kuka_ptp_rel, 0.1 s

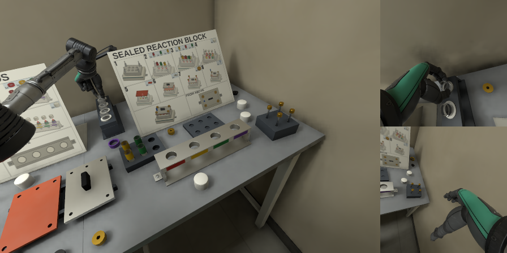R joints 115 48 -61 103 -102 101 -134, 530 -169 306, 0 1 -100, 100 9 0, 96, tips 15 -12 123, 21 106 124, 4 106 125, -13 107 122, -28 104 102. L joints 94 62 -66 50 46 -79 57, 593 666 87, -1 0 -100, -34 -94 0, 20, tips 16 -30 124, 24 -64 125, 5 -65 125, -10 -40 59, -21 -40 54. Torso joints 162. Base. Head 24 27. Camera 186 37 392, 68 36 -64, 40 -91 -10

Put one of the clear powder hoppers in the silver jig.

L: PTP_REL {A1 0.10, A2 0.09, A3 0.04, A4 0.19, A5 -0.01, A6 -0.19, A7 -0.02}
L: GRIP(5.0)
L: SET_ring({ring_x 0.1, ring_y -0.8, ring_z -1.2})
L: SET_little({little_x -0.2, little_y -0.6, little_z -1.0})
